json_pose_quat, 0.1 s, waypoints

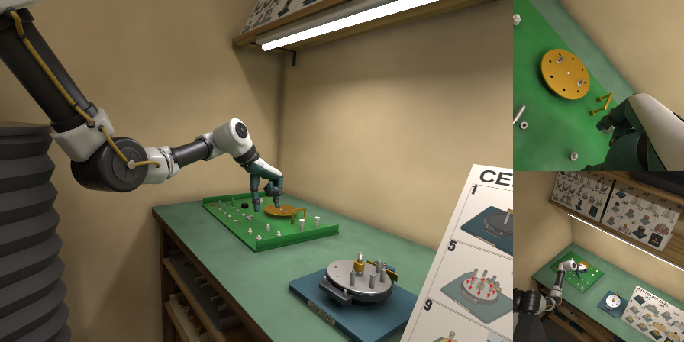R 553 -362 79, -9 -16 -98, 87 -50 0, 36, tips 14 14 127, 14 85 128, 6 44 73, -10 40 64, -21 39 57. Base. Camera -162 -671 323, 88 43 -19, 44 -90 4
{"arm": {"position": [0.553, -0.362, 0.079], "rotation": [0.048, 0.863, 0.497, -0.079], "gripper": 0.036, "thumb": [0.014, 0.014, 0.127], "index": [0.014, 0.085, 0.128], "middle": [0.006, 0.044, 0.073], "ring": [-0.010, 0.040, 0.064], "little": [-0.021, 0.039, 0.057]}, "base": [0.000, 0.000, 0.000]}

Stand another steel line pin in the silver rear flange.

{"arm": {"gripper": 0.069, "thumb": [0.015, -0.012, 0.123], "index": [0.015, 0.106, 0.123], "middle": [0.006, 0.044, 0.074], "ring": [-0.010, 0.040, 0.066], "little": [-0.021, 0.039, 0.059]}}
